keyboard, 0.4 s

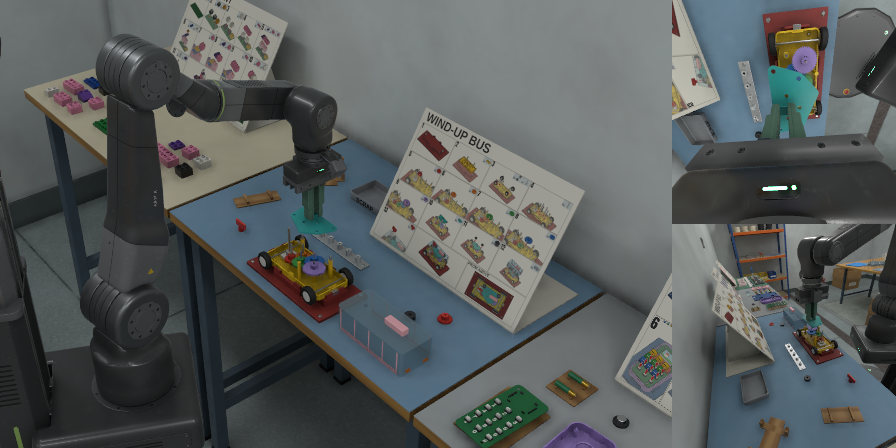R -41 1030 1540, 0 100 0, -78 0 -63, 11. Base. Camera 1980, 0 57 82, 100 0 0

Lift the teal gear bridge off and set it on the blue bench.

> d33 r1 w101 x11
